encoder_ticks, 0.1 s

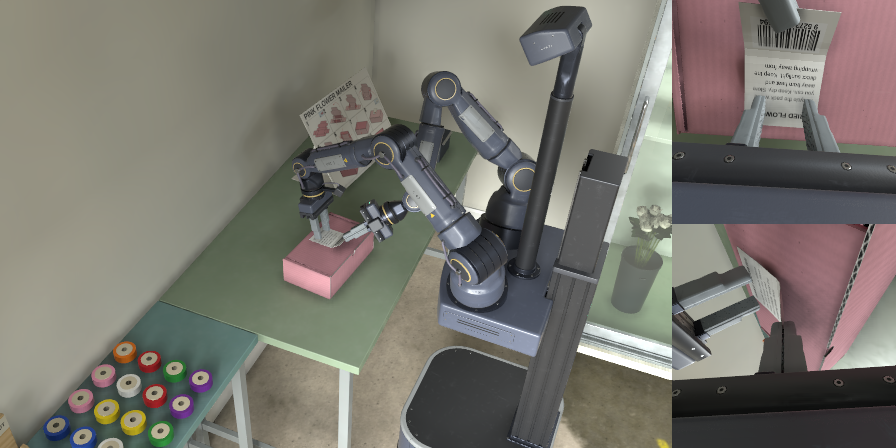R joints -24 53 11 123 21 -48 -104, 464 90 110, 72 45 -53, -62 5 -79, 0. L joints -27 60 -27 66 5 72 5, 547 92 103, -21 2 -98, 8 100 0, 36. Torso joints 482. Base. Camera -202 1563 1408, 34 -71 -61, -90 -44 1
1774,2656,2178,3448,2287,1501,860,0,1742,2734,1742,2803,2104,2871,2104,36,482,0,0,2048

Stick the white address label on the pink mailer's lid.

1774,2655,2178,3448,2287,1503,860,0,1747,2745,1744,2804,2106,2859,2106,36,482,0,0,2048
